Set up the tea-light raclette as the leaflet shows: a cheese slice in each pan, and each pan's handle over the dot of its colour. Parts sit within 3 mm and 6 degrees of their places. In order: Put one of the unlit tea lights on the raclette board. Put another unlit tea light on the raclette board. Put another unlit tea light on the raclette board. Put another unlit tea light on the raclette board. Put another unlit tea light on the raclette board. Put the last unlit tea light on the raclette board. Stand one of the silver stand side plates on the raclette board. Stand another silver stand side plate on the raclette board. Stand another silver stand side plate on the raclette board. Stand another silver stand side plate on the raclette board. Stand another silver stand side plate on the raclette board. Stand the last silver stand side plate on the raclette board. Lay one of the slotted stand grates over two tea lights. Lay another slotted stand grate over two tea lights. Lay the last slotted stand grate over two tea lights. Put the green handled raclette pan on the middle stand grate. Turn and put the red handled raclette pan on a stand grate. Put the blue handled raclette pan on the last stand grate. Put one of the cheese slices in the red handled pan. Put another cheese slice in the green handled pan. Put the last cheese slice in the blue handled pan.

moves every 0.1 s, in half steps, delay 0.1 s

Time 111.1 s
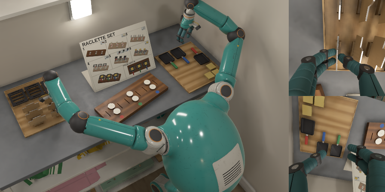C550 R570795610500600500433500426046t500468645i512531646m488531647e633771589 L402840512500600500447501585001t500510646i512492647m488492647e444784451

Lt500485492i500511494m500511494
L500488500t500476485i500519489m500518489e504490501
L500466500t500474483i500521488m500521488e508482504
L513446506500506500500t500474484
L535434518500514500500t500475485m500520489
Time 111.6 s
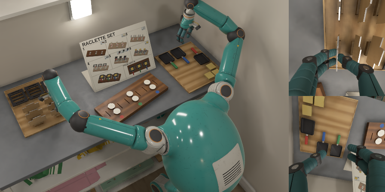C550 R570795610500600500433500426046t500468645i512531646m488531647e633771589 L402837512500600500447500585000t500508644i512494646m488494646e445782452

L560438529500522500500
L582458539498526501500
L593478546497528499500
L598490548497530499500
L600496547497532499500e511482522
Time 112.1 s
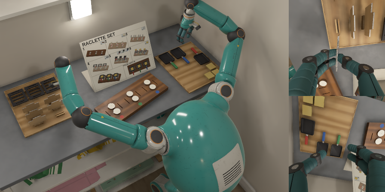C550 R570795610500600500433500426046t500468645i512531646m488531647e633771589 L419824521500600499465501594000t500508644i512494646m488494646e448776453

L600500547497530499500e513480527
L600500547497530499500
L600500547499530498500
L600502547499530498500
L598500548497530499500
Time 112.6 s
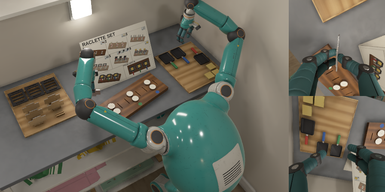C550 R570795610500600500433500426046t500468645i512531646m488531647e633771589 L446823534500600497494503600000t500508644i512494646m488494646e451772462

L600500547497530499500e527484556
L600500547498530501500e531482557
L600498547500530500500e534484560
L600500547500530500500
L600500547498530501500
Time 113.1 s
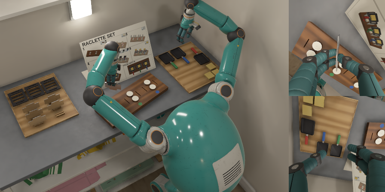C550 R570795610500600500433500426046t500468645i512531646m488531647e633771589 L474823547499600495523505597000t500508644i512494646m488494646e458768477

L600500547498530501500
L600500547498530501500
L600500547499530498500
L598500548500530500500e565498563
L598500548498530501500e575498562
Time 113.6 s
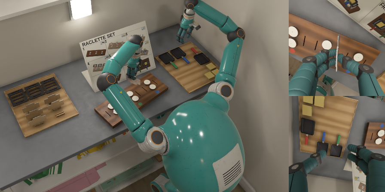C550 R570795610500600500433500426046t500468645i512531646m488531647e633771589 L501823560497600494550507587000t500508644i512494646m488494646e472768496

L595502545498528501500
L592504544500528500500
L579510537500522500500
L564518530501514502500
L540526519503508501500
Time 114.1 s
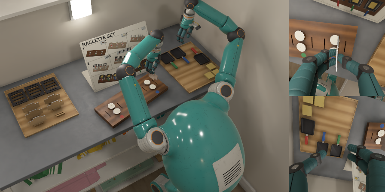C550 R570795610500600500433500426046t500468645i512531646m488531647e633771589 L526825573494600493570509571000t500508644i512494646m488494646e492770512

L516530510
L501524502
hold
L500502500
hold
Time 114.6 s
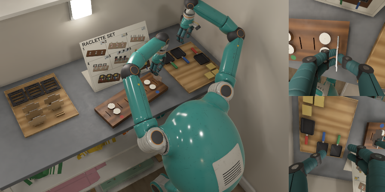C550 R570795610500600500433500426046t500468645i512531646m488531647e633771589 L531831575494600494573509568000t500508644i512494646m488494646e496773515

hold
L495514497496500499500
L492526496492500502500
L493520498
L498506501
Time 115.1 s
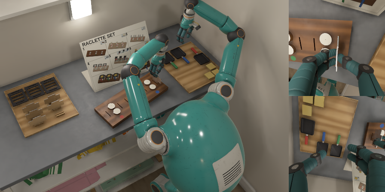C550 R570795610500600500433500426046t500468645i512531646m488531647e633771589 L530834575493599491572511568000t500508644i512494646m488494646e495774516

L500500500
hold
hold
L500500500500502500500
L500502500
L502506499
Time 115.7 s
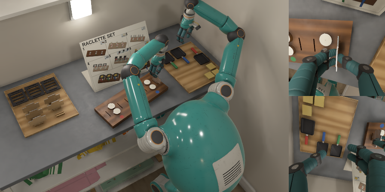C550 R570795610500600500433500426046t500468645i512531646m488531647e633771589 L530834575492599491573512567000t500508644i512494646m488494646e495775516

L502510499
L500510500
L500510500
L500510500
L500510500
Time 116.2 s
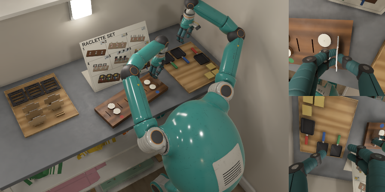C550 R570795610500600500433500426046t500468645i512531646m488531647e633771589 L530837575492599491573511567000t500508644i512494646m488494646e495776516

L500510500
L500510500
hold
L500502500
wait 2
Lt500482491i500515493m500515493
Lt500495498i500505498m500504498
Lt500501500i500499500m500499500
Lt500502500i500498500m500498500
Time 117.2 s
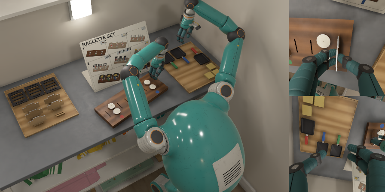C550 R570795610500600500433500426046t500468645i512531646m488531647e633771589 L530839575492599491573511567000t500509645i512493647m488493646e495777517

Lt500503500i500497500m500497500
Lt500504500i500495500m500495500
Lt500507500i500493500m500493500
Lt500505500
hold
hold
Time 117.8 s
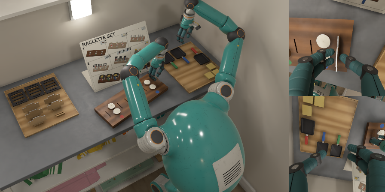C550 R570795610500600500433500426046t500468645i512531646m488531647e633771589 L530839575492599491573512567013t500516645i512486646m488486646e495777517

hold
hold
L500496500
L500476500
L496458495
L477450476499492498500
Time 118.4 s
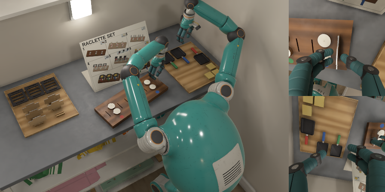C550 R570795610500600499433500426046t500468645i512531646m488531647e633771589 L530836575492599491573511567015t500517645i512484647m488484646e495776516

L457454457499484498500e452462457
L437470441502474499500
L426486429502468499500
L423496426501466497500
L423498426499464498500
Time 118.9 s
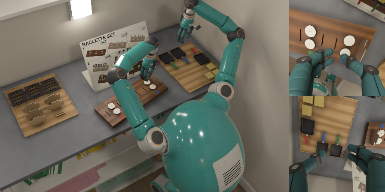C550 R570795610500600499433499426046t500468645i512531646m488531647e634771589 L515827560495600492557509581015t500517645i512484647m488484646e481768504

L423500426500464500500e434488419
L423500426500466500500e440488412
L426500427502466499500e446494412
L423500426502464499500
L424500428500466500500
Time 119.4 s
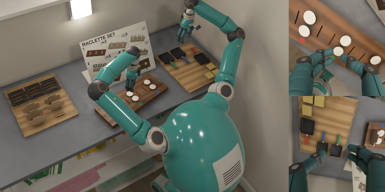C550 R570795610500600499433499426046t500468645i512531646m488531647e634771589 L495828540499600493527507596015t500517645i512484647m488484646e462765480

L423500426500466500500
L425500425502464499500
L426500427502464499500e475516403
L423500426500466500500e484516404
L423498426501466502500e487524408
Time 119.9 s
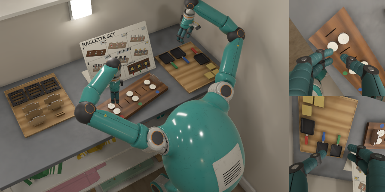C550 R570795610500600499433499426046t500468645i512531646m488531647e634771589 L474828519502600495494505600015t500517645i512484647m488484646e451769453

L423500426501466502500e485540410
L426500427501466502500
L423500426500464500500
L424498428503466501500
L426500427503466501500
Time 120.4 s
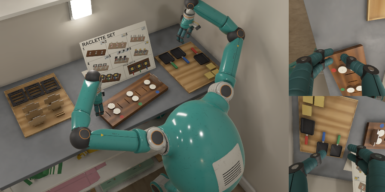C550 R570795610500600499433499426046t500468645i512531646m488531647e633771589 L453827499503600497461503592015t500517645i512484647m488484646e449778429

L425502425501464502500
L423500426501464502500
L424500428501466502500
L426500429501468502500
L432500432501468502500
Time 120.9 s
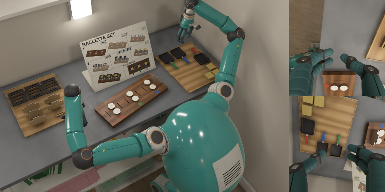C550 R570795610500600499433499426046t500468645i512531646m488531647e633771589 L432827479502600500433501575015t500517645i512484647m488484646e452787411

L440500440499472503500
L448500452499478503500
L460500462499486503500
L472500471501492502500
L484500484501496502500
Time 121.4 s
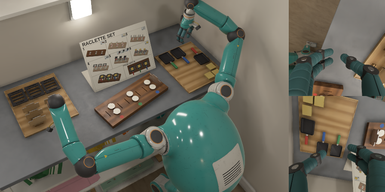C550 R570795610500600499433499426046t500468645i512531646m488531647e633771589 L418827464501600501419500559015t500517645i512484647m488484646e456791403

hold
hold
hold
B500502499
B500505496
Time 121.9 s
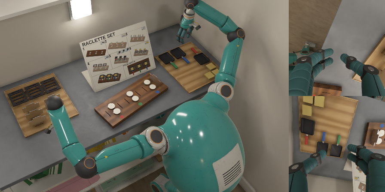C550 R570795610500600499433499426046t500468645i512531646m488531647e633771589 L417827463500600500419500558015t500517645i512484647m488484646e456791403

B500509491
B499514487
B499519484
B499523480
B499526476
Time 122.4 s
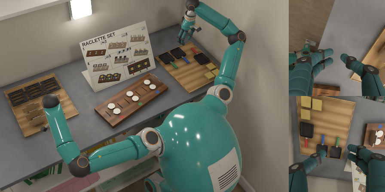C550 R572795605500600499430499429046t500468645i512531646m488531647e633771583 L412827466500600500421500562015t500517645i512484647m488484646e449791404

B500529473
B500532471
B499534469
B499535467
B499536467
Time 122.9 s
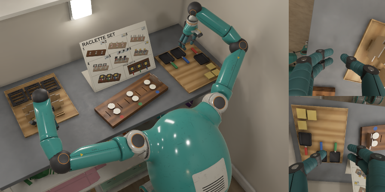C550 R573795595500600500422499437046t500468645i512531646m488531647e633771567 L399827473500600500429500570015t500517645i512484647m488484646e431791407

B500537467
B500537467
B500536467
B499534468
B499533469
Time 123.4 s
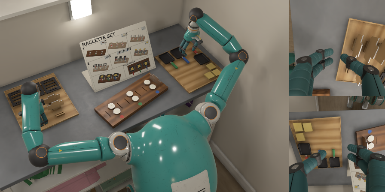C550 R574795582500600500415500447046t500468645i512531646m488531647e629771547 L386827484500600500438500579015t500517645i512484647m488484646e409791415

B499531472
B499528475
B500524478
B500520482
B499516485
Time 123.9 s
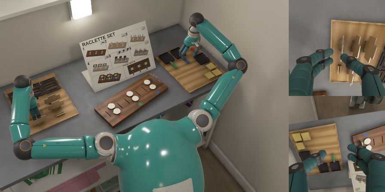C550 R573795572500600500410500456046t500468645i512531646m488531647e625771531 L377827493500600500446500584015t500517645i512484647m488484646e392791422

B499511489
B500507494
hold
hold
hold
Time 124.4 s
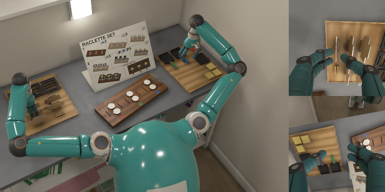C550 R573795570500600500409500458046t500468645i512531646m488531647e623771526 L374828496500600500449500586015t500517645i512484647m488484646e386791425

hold
hold
hold
hold
L502504499
L507520502500498500500
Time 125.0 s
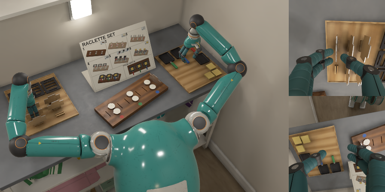C550 R573795570500600500409500458046t500468645i512531646m488531647e623771526 L374827496500600500449500586015t500517645i512484647m488484646e386791425

L510536505500496500500
L508536504
L503528501
L500528500
L500532500
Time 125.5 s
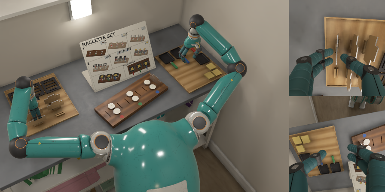C550 R573795570500600500409500458046t500468645i512531646m488531647e623771526 L376835496500600500447500585015t500517645i512484647m488484646e386791424

L500528500
L500520500
L500510500
hold
hold
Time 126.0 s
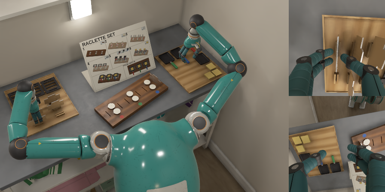C550 R573795570500600500409500458046t500468645i512531646m488531647e623771526 L376841496500600500447500585015t500517645i512484647m488484646e387792423

Lt500496500i500505500m500505500
hold
Li500505500m500505500
Lt500496501i500505500m500505500
Lt500496501i500505500m500505500
Lt500496500i500505500m500505500
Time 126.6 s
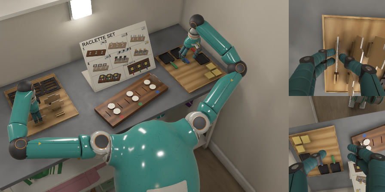C550 R573795570500600500409500458046t500468645i512531646m488531647e623771526 L376841496500600501447500585006t500512645i512490647m488490647e387792423

Lt500494500i500505500m500505500
Lt500490495i500507497m500507497
Lt500480489i500515492m500514492
Lt500473482i500521487m500521487
Li500520488m500520488
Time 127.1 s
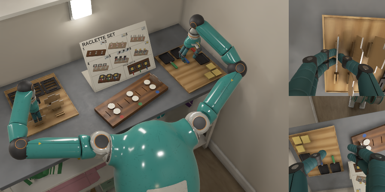C550 R573795570500600500409500458046t500468645i512531646m488531647e623771526 L376841496500600501447500585000t500508645i512493647m488493647e387792423

Lt500474484i500521489m500521489
L500488500
L500466500i500522489
L513446506500504500500
L535434516497512499500
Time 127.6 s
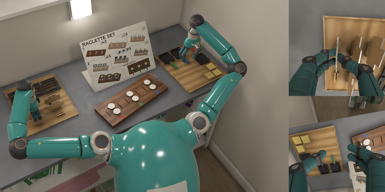C550 R573795570500600500409500458046t500468645i512531646m488531647e623771526 L376838496500600501447499585000t500507645i512493646m488493646e387792423

L558440529497520499500
L579458542498524501500
L593478546498528501500
L600490547497528499500
L598498548497528499500e508472563
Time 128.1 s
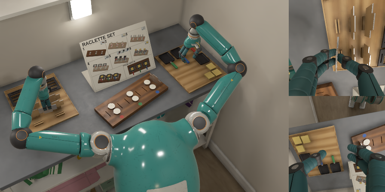C550 R573795570500600500409500458046t500468645i512531646m488531647e623771526 L393825505500600499464501593000t500507645i512494646m488493646e386787434

L598500548497528499500
L598498550499528498500
L598500548497526499500
L598500550497526499500
L596500549499528498500
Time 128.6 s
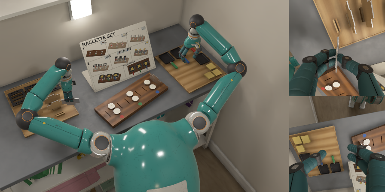C550 R573795570500600500409500458046t500468645i512531646m488531647e623771526 L420824518500600496490504599000t500507645i512494646m488493646e390780454

L596500549499528498500e539474580
L598500548497528499500e548474583
L598500548498528501500e553480584
L598500548500526500500e558486582
L598498548500526500500e563488578
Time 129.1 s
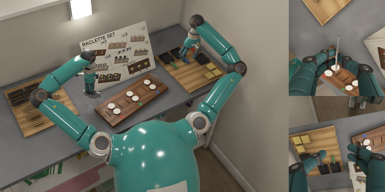C550 R573795570500600500409500458046t500468645i512531646m488531647e623771526 L447824532499600494516506599000t500507645i512494646m488493646e401773477

L598500548498528501500e571492576
L598500548498528501500e576494572
L596500549500528500500e580498566
L598500548500528500500e587500562
L598500548500526500500t500475485i500522487e592504556
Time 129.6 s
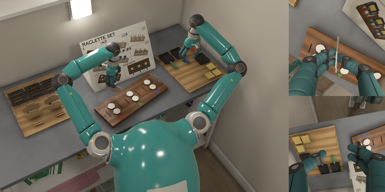C550 R573795570500600500409500458046t500468645i512531646m488531647e623771526 L474824545496600493541508591000t500507645i512494646m488493646e422771498

L598500548500526500500e598506550
L598502550500528500500
L595502547500528500500
L590502544501526502500
L578510538501520502500
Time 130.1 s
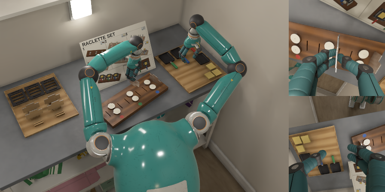C550 R573795570500600500409500458046t500468645i512531646m488531647e623771526 L500825559494600493563509577000t500507645i512494646m488493646e450774511

L561518531500512500500
L538524521500506500500
L514530510
L501526502
L497512499502500499500
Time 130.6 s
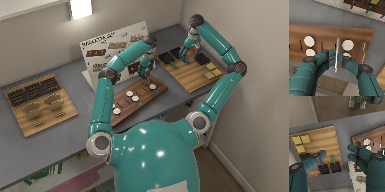C550 R573795570500600500409500458046t500468645i512531646m488531647e623771526 L514830566492599492571511570000t500507645i512494646m488493646e469780515

hold
L502498499
hold
hold
L502514480499502498500
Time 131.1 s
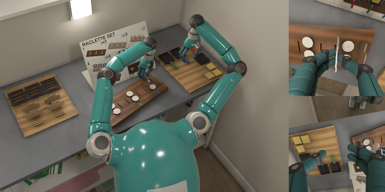C550 R573795570500600500409500458046t500468645i512531646m488531647e623771526 L514831566493599493571510570000t500507645i512494646m488493646e468780515

L503526463497502497500
L501518472
hold
L502500499
hold
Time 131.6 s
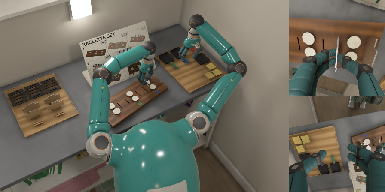C550 R573795570500600500409500458046t500468645i512531646m488531647e623771526 L515835561494600492572510569000t500507645i512494646m488493646e463781516

Lt500476486i500522488m500522488
L497502499500502500500
L499504498
L500508500
L501510502
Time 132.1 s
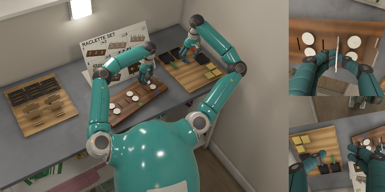C550 R573795570500600500409500458046t500468645i512531646m488531647e623771526 L515835560494600492572510568000t500507645i512494646m488494646e462781516

L500510500
L500510500
L498510501
L500510500498500501500
L500510500
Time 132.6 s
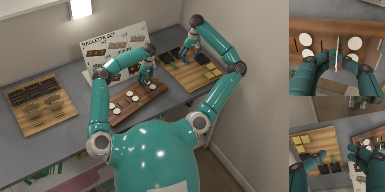C550 R573795570500600500409500458046t500468645i512531646m488531647e623771526 L514838561494599492572510568000t500507645i512494646m488494646e462782516

L500510500
L500508500
hold
hold
Lt500485492i500514493m500514493
Lt500497499i500503499m500503499
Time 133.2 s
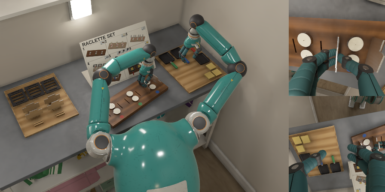C550 R573795570500600500409500458046t500468645i512531646m488531647e623771526 L515840560494599491572511568000t500507645i512494646m488494646e462783516

Lt500501500i500499500m500499500
Lt500502500i500497500m500497500
Lt500503500i500497500m500497500
Lt500506500i500493500m500494500
Lt500507500i500493500m500494500
Lt500505500m500495500
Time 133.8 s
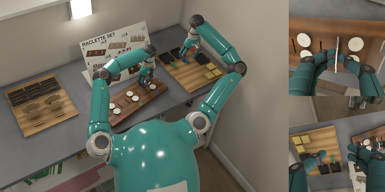C550 R573795570500600500409500458046t500468645i512531646m488531647e623771526 L515840560494599491572511568006t500512645i512489646m488489646e462783517

hold
hold
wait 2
L500492500
L500470500
L491450497500498500500
